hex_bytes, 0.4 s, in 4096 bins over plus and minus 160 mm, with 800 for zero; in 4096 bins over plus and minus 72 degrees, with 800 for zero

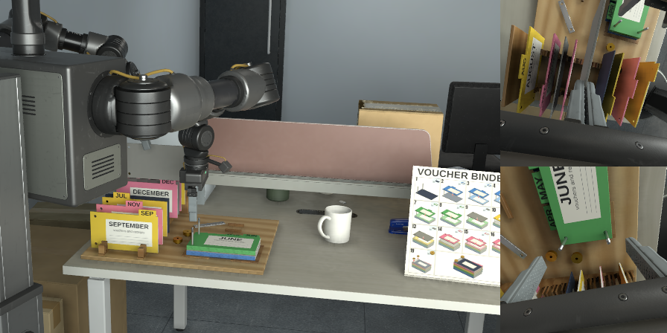R -128 605 1747, 1 100 6, -10 6 -99, 110. L -287 467 1896, 31 95 -6, -14 -1 -99, 2. Base. Camera 1489, 1 27 96, 100 -3 0

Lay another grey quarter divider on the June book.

7D987162D9787F071C0009B68C786970B89B6F0FFF800800800
